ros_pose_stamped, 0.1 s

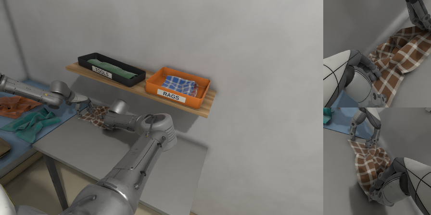R 721 139 34, 1 4 -100, 69 72 3, 0, tips 17 44 134, 25 55 136, 6 56 137, -11 51 132. L 741 343 28, 4 -2 -100, -94 34 -4, 42, tips 14 -22 134, 25 -80 135, 6 -80 135, -12 -81 131. Base. Camera 62 -352 752, 78 25 -57, 38 -91 13
right_pose: {position: {x: 0.7213, y: 0.1393, z: 0.0344}, orientation: {x: -0.372, y: -0.928, z: -0.018, w: 0.002}}
right_gripper: {position: 0.0000}
right_thumb: {thumb_x: 0.0174, thumb_y: 0.0435, thumb_z: 0.1344}
right_index: {index_x: 0.0254, index_y: 0.0554, index_z: 0.1360}
right_middle: {middle_x: 0.0060, middle_y: 0.0563, middle_z: 0.1366}
right_ring: {ring_x: -0.0113, ring_y: 0.0515, ring_z: 0.1317}
left_pose: {position: {x: 0.7406, y: 0.3426, z: 0.0278}, orientation: {x: -0.573, y: 0.819, z: -0.017, w: 0.011}}
left_gripper: {position: 0.0419}
left_thumb: {thumb_x: 0.0138, thumb_y: -0.0217, thumb_z: 0.1343}
left_index: {index_x: 0.0250, index_y: -0.0799, index_z: 0.1354}
left_middle: {middle_x: 0.0065, middle_y: -0.0798, middle_z: 0.1352}
left_ring: {ring_x: -0.0117, ring_y: -0.0806, ring_z: 0.1312}
base: {forward: 0.0000, left: 0.0000, turn_left: 0.000}

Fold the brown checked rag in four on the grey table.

right_pose: {position: {x: 0.7212, y: 0.1391, z: 0.0337}, orientation: {x: -0.372, y: -0.928, z: -0.018, w: 0.002}}
right_thumb: {thumb_x: 0.0201, thumb_y: 0.0657, thumb_z: 0.1254}
right_index: {index_x: 0.0219, index_y: 0.0417, index_z: 0.1302}
right_middle: {middle_x: 0.0057, middle_y: 0.0474, middle_z: 0.1323}
right_ring: {ring_x: -0.0114, ring_y: 0.0514, ring_z: 0.1317}
left_pose: {position: {x: 0.7371, y: 0.3394, z: 0.0266}, orientation: {x: -0.518, y: 0.855, z: -0.021, w: 0.003}}
left_thumb: {thumb_x: 0.0137, thumb_y: -0.0220, thumb_z: 0.1343}
left_index: {index_x: 0.0250, index_y: -0.0800, index_z: 0.1354}
left_middle: {middle_x: 0.0065, middle_y: -0.0796, middle_z: 0.1353}
